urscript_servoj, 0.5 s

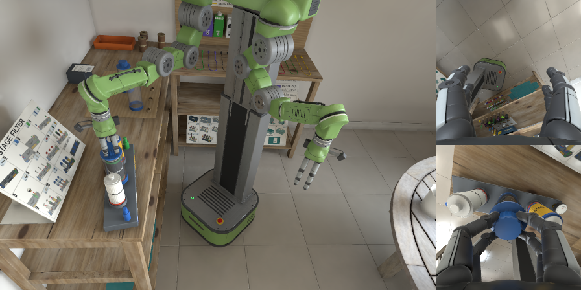R joints -12 31 58 12 45 -126 166, 633 -75 220, 0 0 -100, -33 -94 0, 26, tips 19 -21 145, 18 20 145, -18 22 145, -18 -23 146. L joints 73 -43 95 66 105 165 -136, 181 511 221, 0 0 -100, 98 20 0, 126, tips 18 74 147, 18 -74 147, -18 -74 147, -18 74 147. Torso joints 833. Base. Camera 947 687 965, -57 -46 -68, -68 73 8
servoj([-0.2173, 0.5474, 1.0056, 0.2166, 0.7793, -2.2061, 2.9046]) # right
rq_move(203) # right
set_thumb([0.019, -0.021, 0.145]) # right
set_index([0.018, 0.020, 0.145]) # right
set_middle([-0.018, 0.022, 0.145]) # right
set_ring([-0.018, -0.023, 0.146]) # right
servoj([1.2709, -0.7441, 1.6596, 1.1459, 1.8385, 2.8728, -2.3793]) # left
rq_move(0) # left
set_thumb([0.018, 0.074, 0.147]) # left
set_index([0.018, -0.074, 0.147]) # left
set_middle([-0.018, -0.074, 0.147]) # left
set_ring([-0.018, 0.074, 0.147]) # left
set_torso([0.833])
set_base([0.000, 0.000, 0.0000])

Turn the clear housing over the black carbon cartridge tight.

servoj([-0.2192, 0.5489, 1.0057, 0.2160, 0.7819, -2.2090, 2.9035]) # right
rq_move(186) # right
set_thumb([0.019, -0.025, 0.146]) # right
set_index([0.018, 0.023, 0.146]) # right
set_middle([-0.018, 0.026, 0.146]) # right
set_ring([-0.018, -0.027, 0.146]) # right
servoj([1.2708, -0.7433, 1.6588, 1.1457, 1.8386, 2.8725, -2.3791]) # left
set_base([0.000, 0.000, 0.0004])
